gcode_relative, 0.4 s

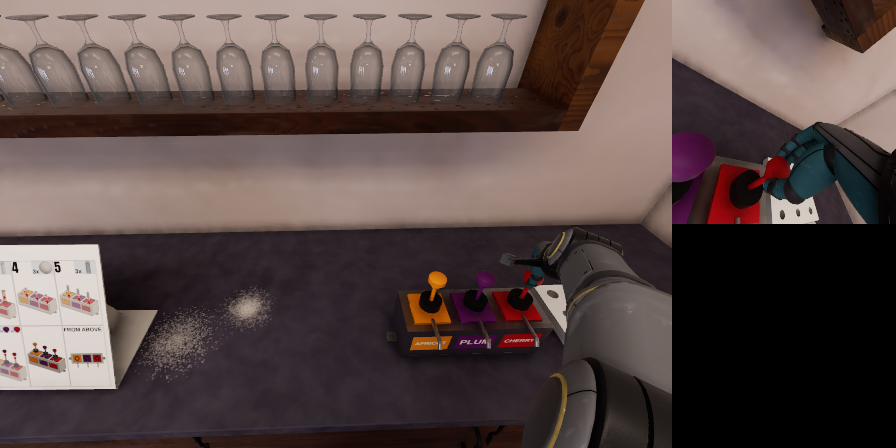R 417 -245 203, 12 -8 -99, 82 -56 15, 25, tips 12 19 104, 17 57 105, 3 58 105. Base. Camera 23 156 661, 78 -3 -63, -4 -100 0

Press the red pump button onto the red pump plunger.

G91 G1 X0.1 Y-0.5 Z3.5 A0.0 B0.0 C0.0 S27.5
M100 (thumb) -4.0 -32.1 11.9
M100 (index) 0.5 22.1 8.0
M100 (middle) -1.0 11.3 3.8
